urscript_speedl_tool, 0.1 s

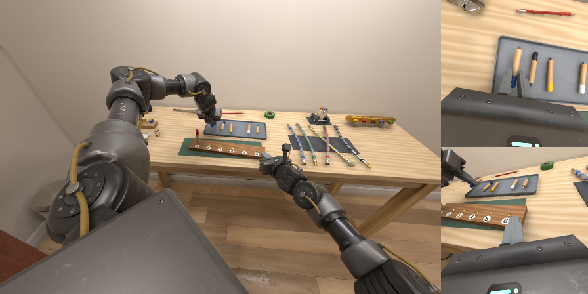R 188 501 537, -20 33 92, 98 0 21, 0. L -39 487 773, 12 84 53, 98 0 -22, 13. Camera 535, 0 65 76, 100 0 0

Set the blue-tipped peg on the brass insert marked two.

speedl(in_tool([0.000, 0.000, 0.000, 0.00, 0.00, 0.00]), a=5) # right
rq_move(255) # right
speedl(in_tool([0.000, 0.000, 0.000, 0.00, 0.00, 0.00]), a=5) # left
rq_move(236) # left
